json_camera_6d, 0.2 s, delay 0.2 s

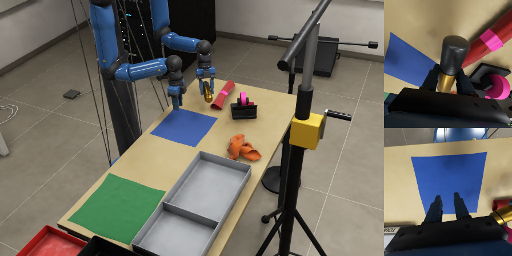R -67 -107 1878, 6 79 61, 35 -59 73, 30. L 77 -185 2015, 9 95 29, 99 -10 4, 42. Base. Camera 1165, -6 -80 -60
{"right": {"position": [-0.067, -0.107, 1.878], "rotation": [-0.934, -0.169, 0.314, 0.351, -0.585, 0.731], "gripper": 0.030}, "left": {"position": [0.077, -0.185, 2.015], "rotation": [-0.065, -0.289, 0.955, 0.994, -0.103, 0.036], "gripper": 0.042}, "base": [0.000, 0.000, 0.000]}

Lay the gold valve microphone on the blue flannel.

{"right": {"position": [-0.092, -0.093, 1.873], "rotation": [-0.993, -0.016, 0.116, 0.102, -0.606, 0.789], "gripper": 0.030}, "left": {"position": [0.026, -0.140, 1.968], "rotation": [0.161, -0.295, 0.942, 0.987, 0.042, -0.155], "gripper": 0.035}, "base": [0.000, 0.000, 0.000]}
